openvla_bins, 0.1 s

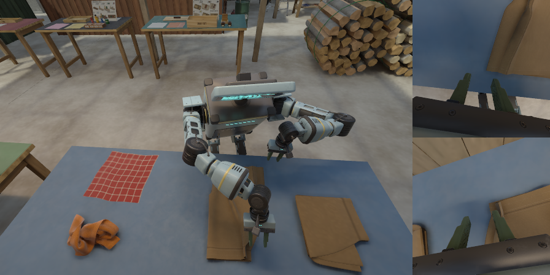R 202 411 735, 5 95 30, -99 0 15, 43. L 363 114 1016, -8 69 72, -99 -13 2, 40. Base. Camera 1736, -4 -69 -72

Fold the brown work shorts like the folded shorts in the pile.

128 128 128 128 128 128 100 118 133 132 127 129 125 87 128 128 128
